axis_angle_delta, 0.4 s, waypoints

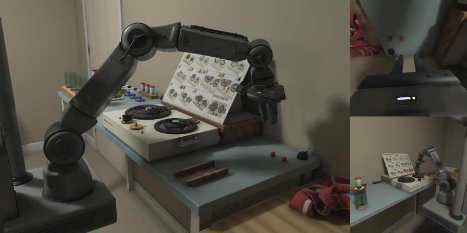R 649 -268 125, 33 2 -94, -4 100 1, 28. Base. Camera -83 -899 412, 49 82 -29, 86 -51 0

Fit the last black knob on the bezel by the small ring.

position: 6.5 -7.0 -3.0; rotation: -0.28 -0.91 -0.30 0.5
base: 0.0 0.0 0.0
